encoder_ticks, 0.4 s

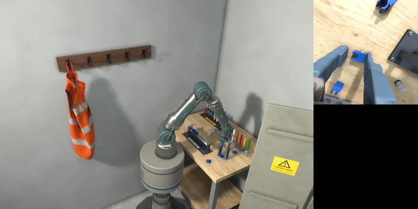R joints 12 29 122 -2 33 -31, 449 -99 14, -9 0 -100, -36 93 3, 47. Torso joints 192. Base. Camera -415 -1244 1218, 25 84 -49, 96 -29 0
2190,2382,3435,2020,2427,1691,47,192,0,0,2048

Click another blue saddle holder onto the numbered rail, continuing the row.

2190,2384,3434,2021,2428,1690,9,192,0,0,2048
